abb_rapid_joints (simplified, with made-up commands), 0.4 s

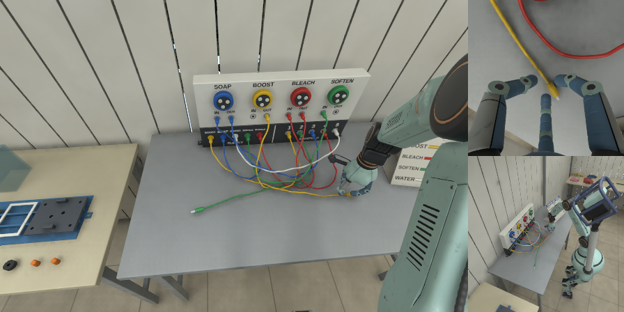R joints 29 30 107 6 36 33, 408 -234 40, 0 0 -100, 41 -91 0, 31, tips 0 -23 147, 20 12 147, -20 12 147. Torso joints 278. Base. Head -6 49. Camera 50 202 676, 66 -7 -75, -10 -99 0
MoveAbsJ [28.7,30.4,106.8,6.3,35.8,32.5], v10, fine, tool0;
g_MoveTo 30.7;
Set_thumb [0.0,-23.3,146.8];
Set_index [20.5,11.8,146.5];
Set_middle [-20.0,11.5,146.8];
Set_torso [278.0];
Set_base [0.0,0.0,0.0];
Set_head [-5.8,48.8];

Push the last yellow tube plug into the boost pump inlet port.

MoveAbsJ [28.2,32.2,108.7,6.5,32.1,29.4], v80, fine, tool0;
g_MoveTo 30.4;
Set_thumb [0.0,-23.2,146.8];
Set_index [20.6,11.9,146.8];
Set_middle [-19.7,11.5,146.8];
Set_base [0.1,0.0,0.0];
